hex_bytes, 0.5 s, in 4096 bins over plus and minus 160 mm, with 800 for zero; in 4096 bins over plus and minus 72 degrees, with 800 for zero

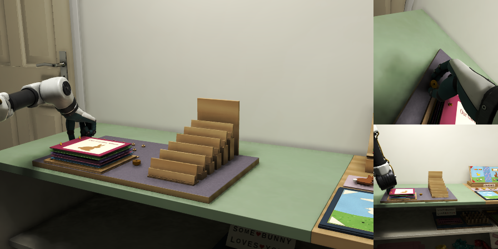R -361 367 1323, 0 100 0, 42 0 91, 28, tips 16 24 124, 24 67 125, 6 65 125, -10 40 66, -21 39 59. Base. Camera 400, 0 23 97, 100 1 0

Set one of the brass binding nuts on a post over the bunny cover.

8057FD7FD800800800E097FE83F7FF8027A57FB8007A1802800800800800800800800800800
